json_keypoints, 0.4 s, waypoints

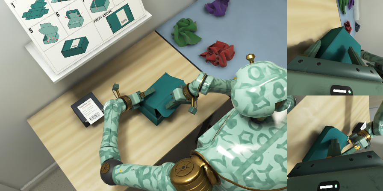R 370 40 149, 31 53 -79, 32 72 61, 0. L 510 54 88, 3 -90 -43, -49 -38 78, 89. Base. Camera 27 419 1253, 37 -27 -89, -63 -78 -3
{"right": {"points": [332.6, -24.4, 243.9, 366.5, 32.3, 143.2, 372.8, 46.8, 155.4]}, "left": {"points": [507.1, 162.2, 138.9, 483.8, 32.8, 130.2, 537.0, 74.6, 45.1]}, "base": [0.0, 0.0, 0.000]}

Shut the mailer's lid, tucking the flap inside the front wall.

{"right": {"points": [340.5, -19.1, 210.3, 380.1, 33.2, 109.4, 386.4, 48.1, 121.6]}, "left": {"points": [504.8, 162.8, 134.8, 477.2, 34.4, 124.7, 536.8, 73.8, 43.1]}, "base": [0.0, -0.1, 0.000]}
